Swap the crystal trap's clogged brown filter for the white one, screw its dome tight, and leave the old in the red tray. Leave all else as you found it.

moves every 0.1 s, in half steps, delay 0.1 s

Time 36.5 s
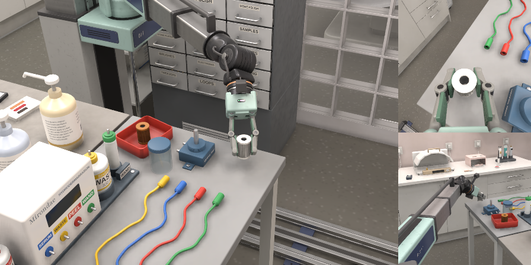C536 R519681494503558419400500496031e505649562

R409410530500510500500
R377446539500512500500
R363474545500514500500
R381500539500512500500
R407518530500510500500
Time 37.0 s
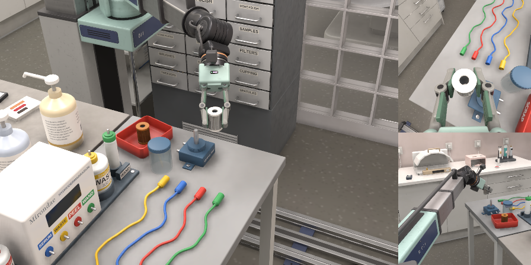C536 R498670501498558419400500503031e489640570

R446520517
R472514507
hold
hold
hold
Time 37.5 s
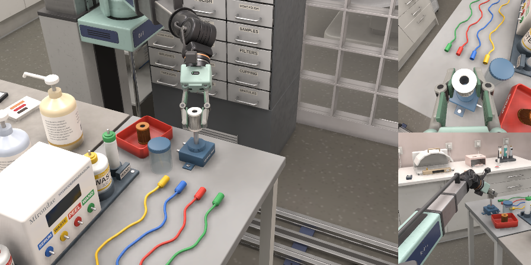C536 R491672503495558419400500506031e484642572

hold
R500508500
R500514500
R500522500
R500526500
R500534502
R500542502
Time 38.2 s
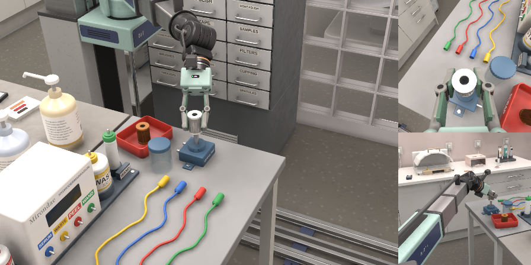C536 R491675503496558419400500505031e484645572

R500546500
R500546500
R500540500
R500534500
R498524500
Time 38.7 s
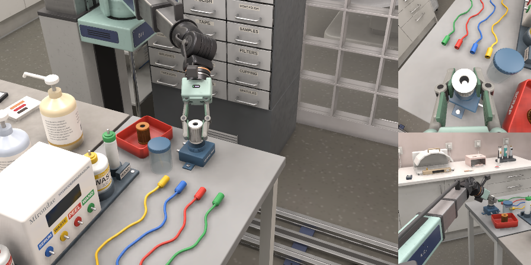C536 R491683503496558419400500505031e484651572

hold
hold
hold
R500502498500500500500
hold
hold
hold
R500500500
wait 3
R500500500500500500531
hold
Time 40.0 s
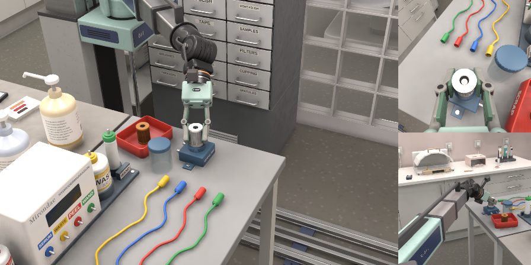C536 R491684503496558419400500505031e484652572

hold
hold
R500498500502500500500
R500486500512502498500
R498470500522502498500
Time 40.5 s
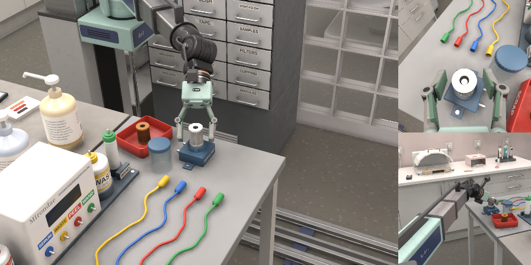C536 R491684503496558419400500505062e484651572

R496450500534502497500
R494438500542502497520
R486440498546504495500
R476450493548504495500
R464466487550504495500
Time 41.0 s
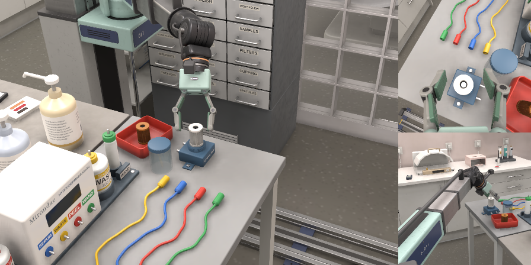C536 R490674503495576435400500508079e482633561

R456480483550502495500
R446492479550502495500
R442498479548502495500
R438502477548504495500
R440504477550504495500
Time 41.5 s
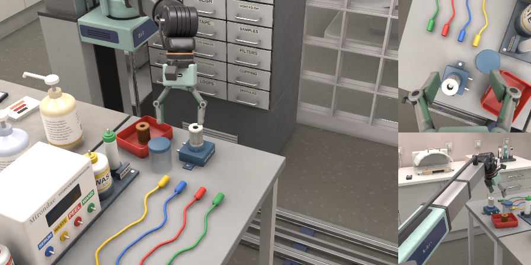C536 R481671500497593463400501510082e474623542

R442508479550504495500
R448516481548502497500
R462526487540502497500
R476534493532502499500
R490528498520502498500
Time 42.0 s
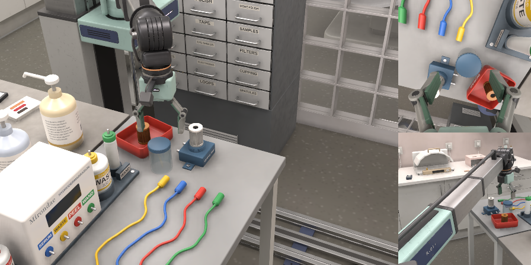C536 R471674496500600493401500512082e465622523

hold
hold
hold
R500504500
R500528498
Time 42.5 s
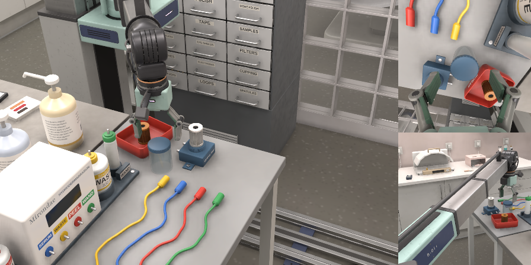C536 R470677496500600500401500513082e465624520

R498554498
R498564498
R498556498
R500534500
R500518500
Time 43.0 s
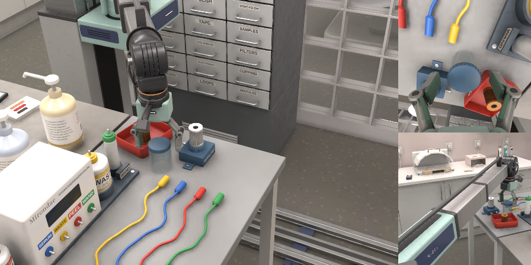C536 R470686496500600500401500513082e464633520

hold
R500504500500500500460
R500502500500500500460
R500500500500500500460
R500500500500500500460
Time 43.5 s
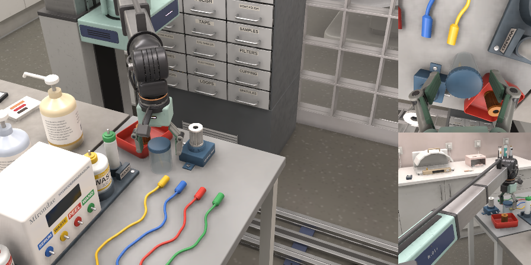C536 R470687496500600500401500513070e464634520

R500500500500500500460
R500500500500500500490
R500494500500500500490
R500468500500500500490
R500432500
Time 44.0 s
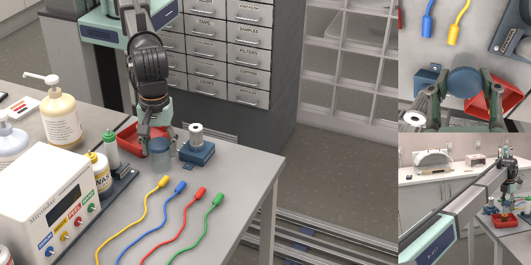C536 R470686496500600500401500513052e464633520

R500394500
R506370502
R528370513500496500500
R559386527500492500500
R593424544500486500500
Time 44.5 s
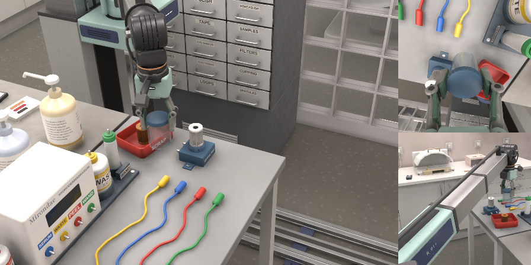C536 R473664497500600500401500511052e467613521

R613462552502484500500
R601500548502486500500
R577524536502488500500
R546526521
hold
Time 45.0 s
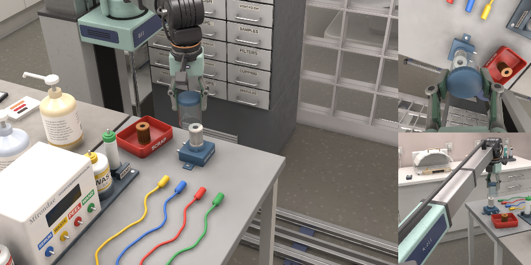C536 R490662505499600500400499503052e483611528

R508506504
hold
hold
hold
R500520500
R500540500
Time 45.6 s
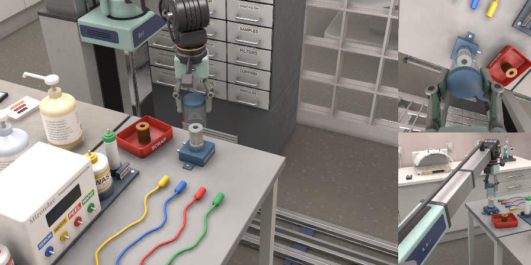C536 R491664506500600500400500502052e484612528

R502562500
R502572500
R500564500
R500548500
R500530500
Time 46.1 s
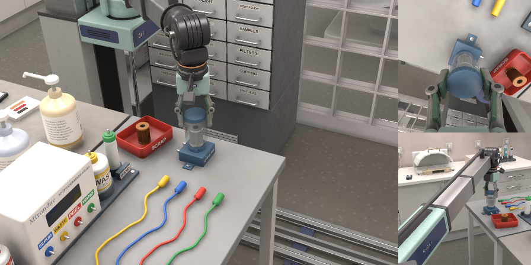C536 R491675505500600500400500502052e484623529

R500518500
R500510500
R500508500
R500508500
R500508500498508500500
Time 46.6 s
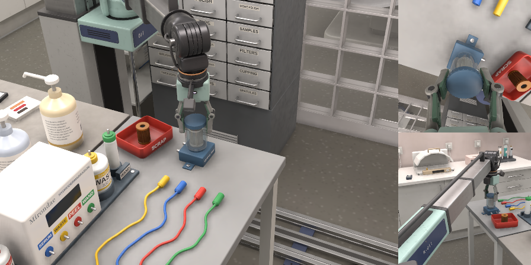C536 R491678505500600500400500502052e484625529

R500506500498550500500
R500504500500600500500
R500504500500638500500
R500504500500652500500
R500504500500632500500
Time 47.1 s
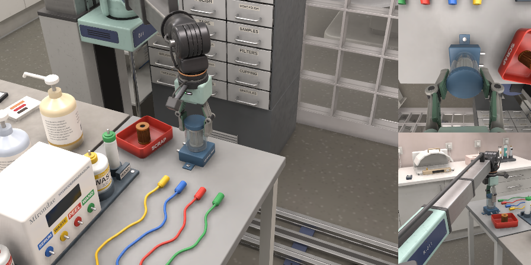C536 R491679505500600500419500558052e484626529

R500504500500602500500
R500504500500578500500
R500504500500564500500
R500504500500558500500
R500504500500562500500
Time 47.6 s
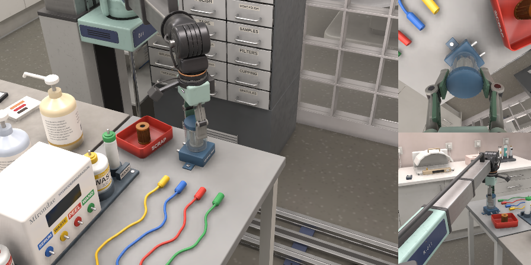C536 R491679505500600500463500593052e484626529

R500504500500590500500
R500504500500622500500
R500504500500648500500
R500504500500662500500
R500504500500666500500
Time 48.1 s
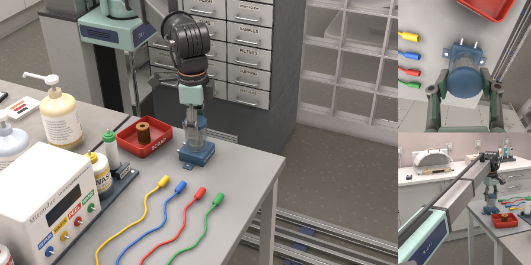C536 R491679505500600500539500592052e483626529

R500504500500662500500
R500504500500636500500
R500504500500604500500
R500502500500578500500
R500502500500564500500
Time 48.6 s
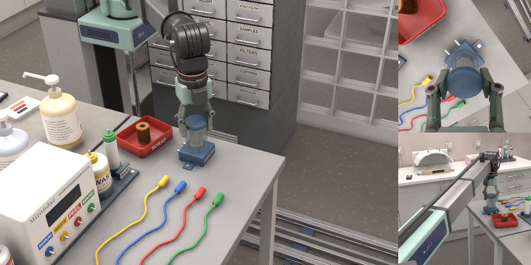C536 R491679505500600500595500531052e483626529

R500502500500560500500
R500502500500562500500
R500502500500590500500
R500502500500620500500
R500502500500648500500
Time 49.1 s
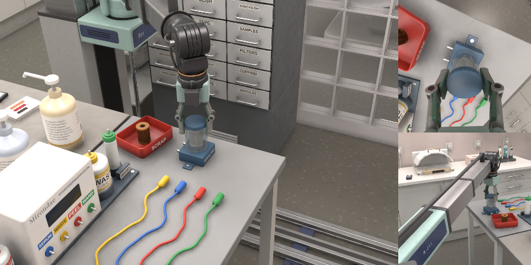C536 R491679505500600500598500479052e483626529

R500502500500660500500
R500502500500666500500
R500502500500668500500
R500502500500668500500
R500502500500668500500
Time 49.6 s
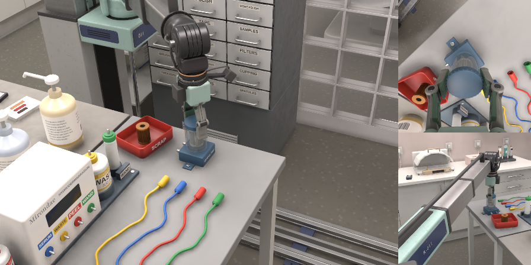C536 R491679505500600500527500404052e483626529

R500502500500668500500
R500502500500660500500
R500502500500618500500
R500502500500570500500
hold
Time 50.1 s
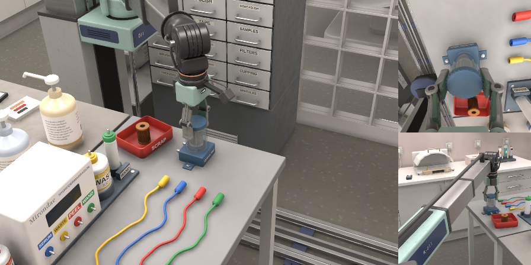C536 R491679505500600500439500421052e484626529

hold
hold
hold
R500502500500500500514
hold
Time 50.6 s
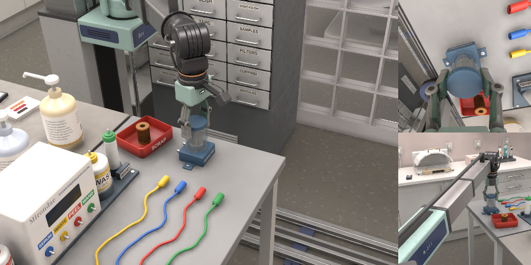C536 R491679505500600500436500424052e484626529

hold
hold
R500500500500492500500
R500500500500450500500
R500500500500402500500
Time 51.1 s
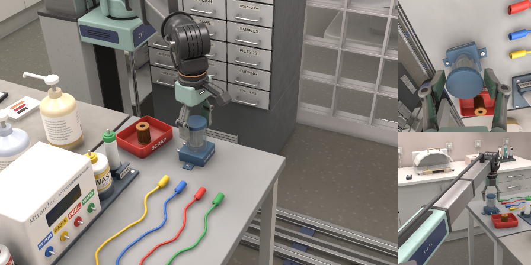C536 R491679505500600500440500420066e484626529

R500500500500364500500
R500500500500344500500
R500500500500336500500
R500500500500332500500
R500500500500332500500
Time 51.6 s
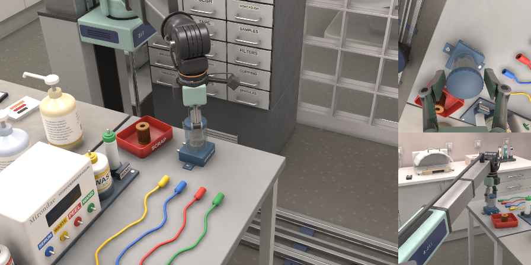C536 R491679505500600500534500406066e483626529

R500500500500332500500
R500500500500332500500
R500500500500332500500
R500500500500332500500
R500500500500332500500
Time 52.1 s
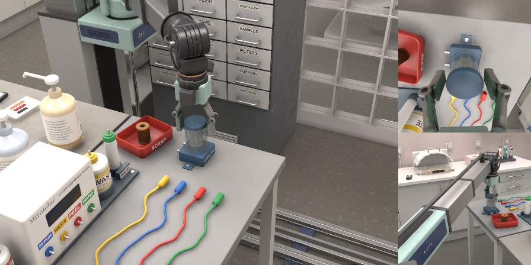C536 R491679505500600500599500490066e483626529

R500500500500332500500
R500500500500332500500
R500500500500332500500
R500500500500332500500
R500500500500332500500
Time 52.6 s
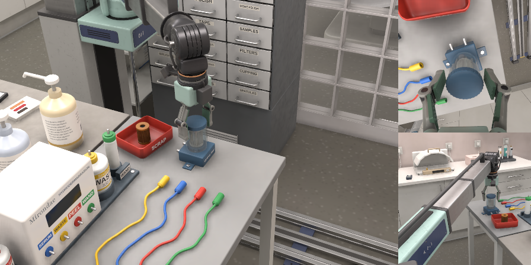C536 R491679505500600500552500585066e483626529

R500500500498332500500
R500500500498332500500
R500500500498332500500
R500500500500332500500
R500500500500332502500
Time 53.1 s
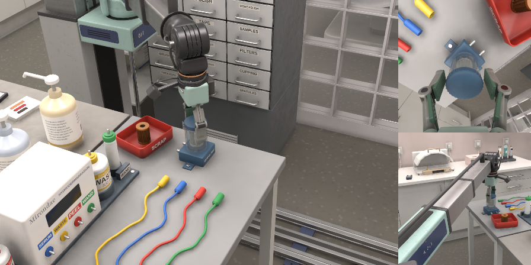C536 R491679505500600500446500584066e483626529

R500500500500332500500
R500500500500340500500
R500500500500382500500
R500500500500430500500
hold
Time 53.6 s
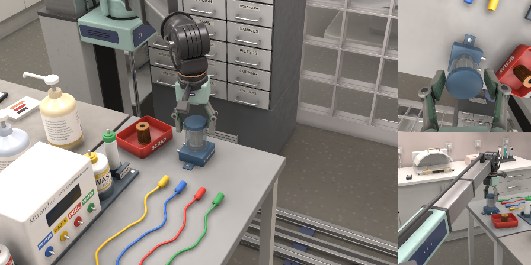C536 R491679505500600500400500507066e483626529

hold
hold
hold
R500500500500500500460
R500500500500500500460
R500500500500500500460
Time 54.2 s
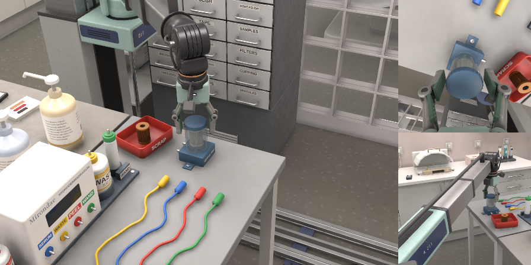C536 R491679505500600500400500502066e483626529

hold
R500502500500500500460
R500502500500500500490
R500502500500508500490
R500502500500550500490
R500502500500598500500
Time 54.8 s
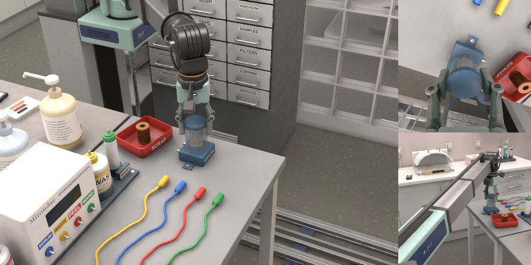C536 R491679505500600500400500504052e483626529

R500502500500638500500
R500502500500656500500
R500502500500664500500
R500502500500666500500
R500502500500668500500
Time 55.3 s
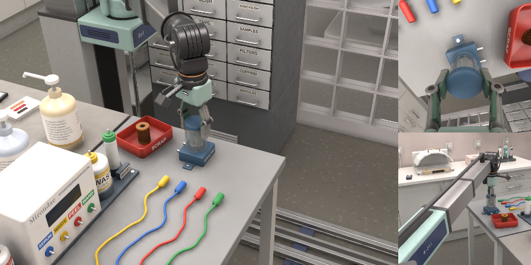C536 R491679505500600500443500582052e483626529

R500502500500668500500
R500502500500668500500
R500502500500668500500
R500502500500668500500
R500502500500668500500
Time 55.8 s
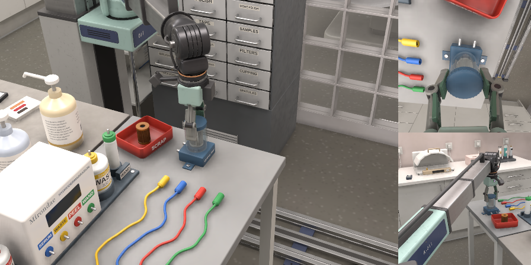C536 R491679505500600500549500587052e483627529

R500500500500670500500
R500500500500670500500
R500500500500668500500
R500500500500668500500
R500500500500668498500
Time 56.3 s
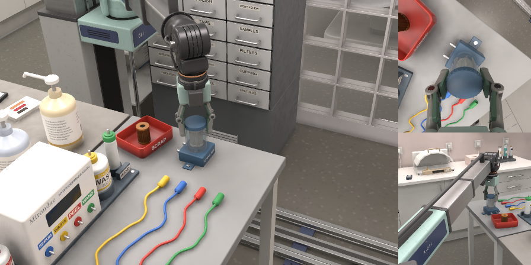C536 R491679505500600500600500494052e484627529

R500500500500668498500
R500500500500668498500
R500500500500668500500
R500500500500668500500
R500500500500668500500
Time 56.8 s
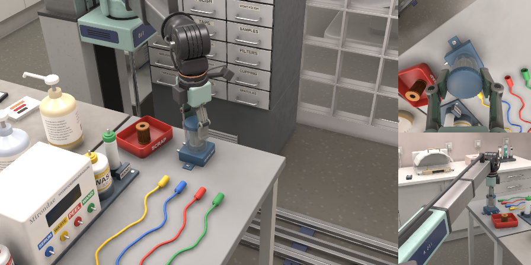C536 R491679505500600500538500407052e484627529

R500500500500670500500
R500500500500662500500
R500500500500620500500
hold
hold
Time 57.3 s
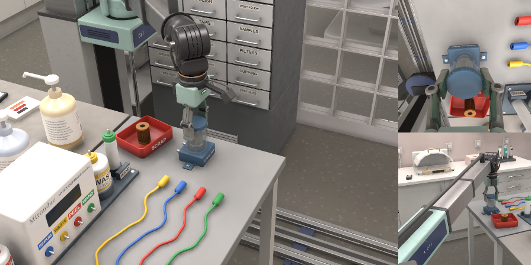C536 R491680505500600500442500419052e483627529

hold
hold
hold
R500500500500502500514
hold
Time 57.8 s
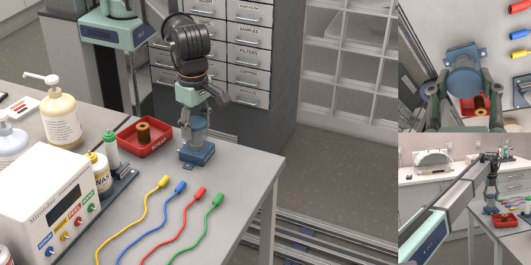C536 R491680505500600500436500423052e483627529

hold
hold
R500500500500490500500
R500500500500450500500
R500500500500402500500
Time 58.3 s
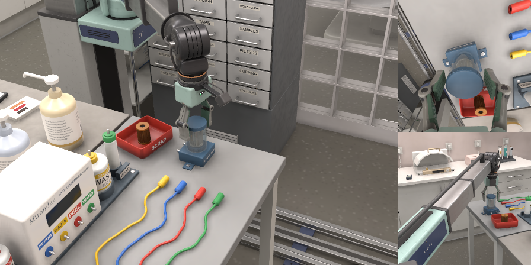C536 R491680505500600500440500420066e483627529

R500500500500362500500
R500500500500342500500
R500500500500336500500
R500500500500334500500
R500500500500332500500
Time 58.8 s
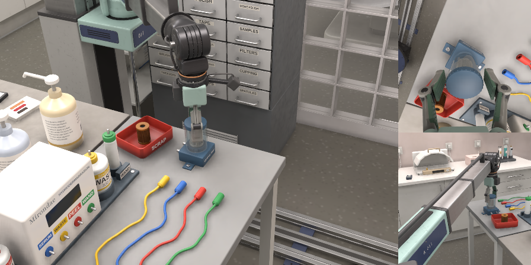C536 R491680505500600500534500406066e484627529

R500500500500332500500
R500500500500332500500
R500500500500332500500
R500500500500332500500
R500500500500332500500
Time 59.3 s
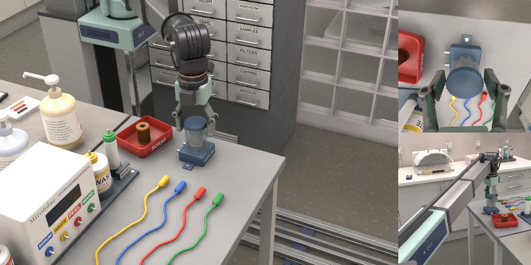C536 R491680505500600500599500490066e483627529

R500500500500332500500
R500500500500332500500
R500500500500332500500
R500500500500332500500
R500500500500332500500
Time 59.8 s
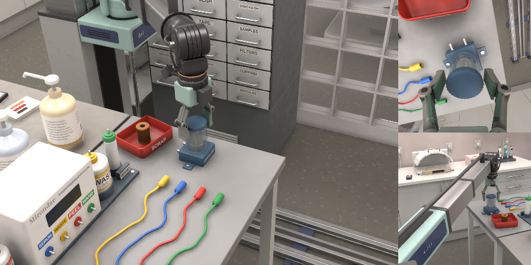C536 R491680505500600500552500585066e483627529

R500500500500332500500
R500500500500332500500
R500500500500332500500
R500500500498332500500
R500500500498332500500
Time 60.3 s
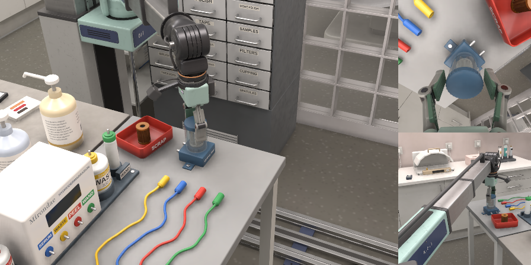C536 R491680505500600500446500584066e483627529

R500500500498332500500
R500500500500340500500
R500500500500380500500
hold
hold
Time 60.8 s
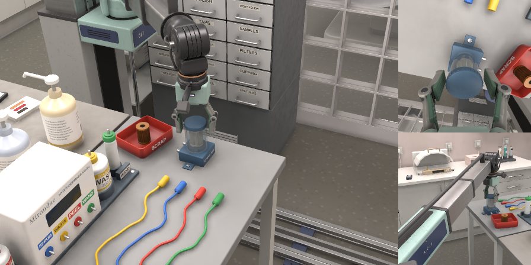C536 R491680505500600500400500507066e483627529

hold
hold
hold
R500500500500500500460
R500500500500500500460
R500500500500500500460
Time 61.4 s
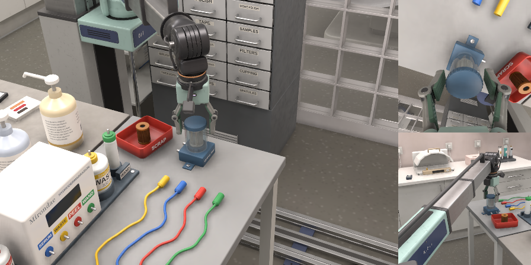C536 R491680505500600500400500502065e483627529

R500500500500500500460
R500500500500500502460
R500500500500500500490
R500500500500508500490
R500502500500546500490
R500502500500590500500
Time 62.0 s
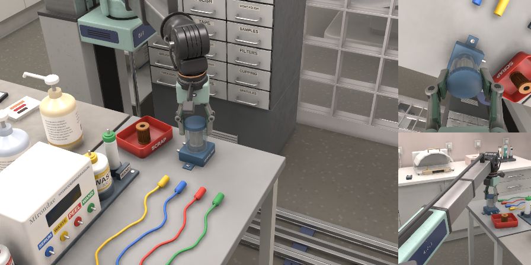C536 R491679505500600500400500508052e483627529

R500502500500626500500
R500502500500644500500
R500502500500650500500
R500502500500652500500
R500502500502654500500
